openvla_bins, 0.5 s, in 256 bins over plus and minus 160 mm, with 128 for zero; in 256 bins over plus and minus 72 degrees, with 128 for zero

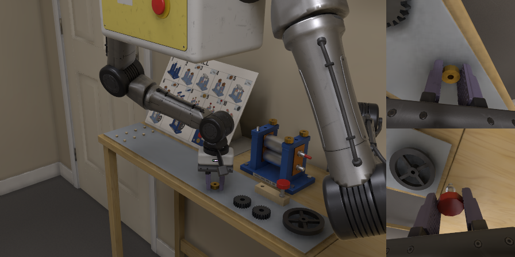R 345 138 1012, -1 91 41, 95 13 -29, 34. L 61 154 1256, -1 92 40, -100 -3 5, 24. Base. Camera 668, 1 -92 -40

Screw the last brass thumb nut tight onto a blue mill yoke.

128 128 128 128 128 128 0 129 109 120 128 128 128 1 128 128 128
